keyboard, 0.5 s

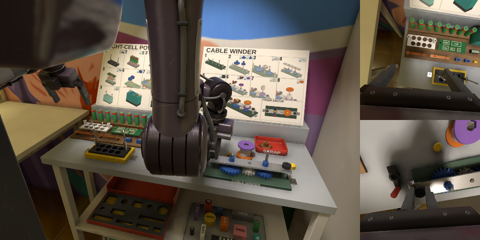R 103 397 584, 0 100 0, 94 0 -34, 22. L -380 273 730, 7 94 34, 98 0 -19, 110. Base. Camera 457, 0 43 90, 100 -1 0

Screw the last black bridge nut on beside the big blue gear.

R> z10
